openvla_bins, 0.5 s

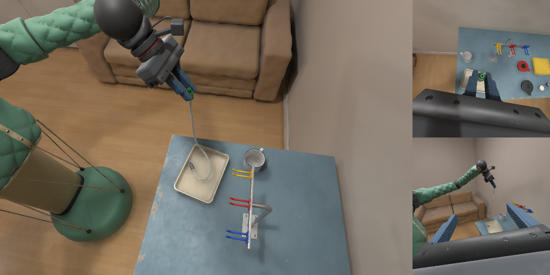R -468 201 292, 57 -68 46, 80 36 -48, 110. L -43 -111 526, 58 58 57, -36 81 -46, 17. Camera 925, -1 -49 -87

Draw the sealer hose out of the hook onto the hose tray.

128 128 128 128 128 128 255 138 161 210 126 126 125 0
